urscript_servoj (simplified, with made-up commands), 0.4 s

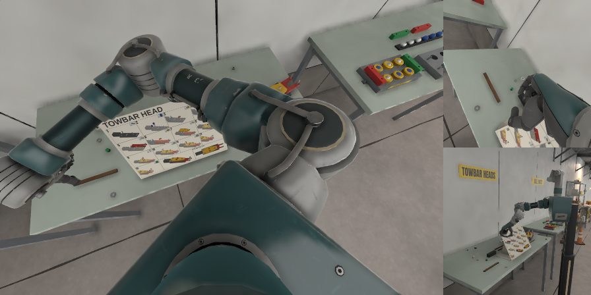R joints 79 3 -93 96 -138 89 -87, 497 177 255, 0 -1 -100, 100 4 0, 18, tips 16 24 107, 17 70 107, 6 43 75, -10 40 66, -21 39 59. Torso joints 887. Base. Head -49 69. Camera 91 -43 732, 23 -27 -93, -76 -65 0
servoj([1.3754, 0.0462, -1.6292, 1.6794, -2.4162, 1.5613, -1.5250])
rq_move(206)
set_thumb([0.016, 0.024, 0.107])
set_index([0.017, 0.070, 0.107])
set_middle([0.006, 0.043, 0.075])
set_ring([-0.010, 0.040, 0.066])
set_little([-0.021, 0.039, 0.059])
set_torso([0.887])
set_base([0.000, 0.000, 0.0000])
set_head([-0.8593, 1.2003])

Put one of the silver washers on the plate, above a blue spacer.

servoj([1.1814, -0.0411, -1.7056, 1.4794, -2.6051, 1.3793, -1.6011])
rq_move(207)
set_middle([0.006, 0.043, 0.074])
set_ring([-0.010, 0.040, 0.065])
set_head([-0.8583, 1.2002])
